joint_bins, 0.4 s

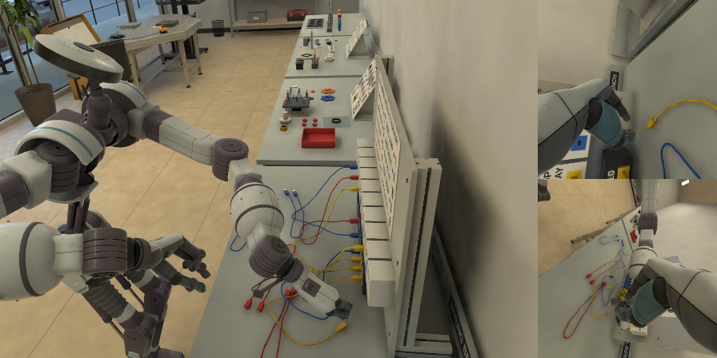R joints 90 106 -68 120 136 -46 -105, 535 -476 1142, 64 4 -76, 1 100 6, 8, tips 21 38 153, 23 79 155, 8 54 93. L joints 99 -16 -93 53 25 -67 31, 854 -347 934, 46 45 -77, -74 67 -5, 9, tips 21 -37 153, 23 -79 155, 9 -54 93. Torso joints 482. Base. Camera 837 -1181 1830, -15 85 -50, 99 14 -6

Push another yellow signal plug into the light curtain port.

128 128 127 127 129 128 127 18 128 128 128 128 128 128 128 128 128 126 124 127 120 126 131 129 19 128 128 128 128 128 128 128 128 128 128 128 128 128
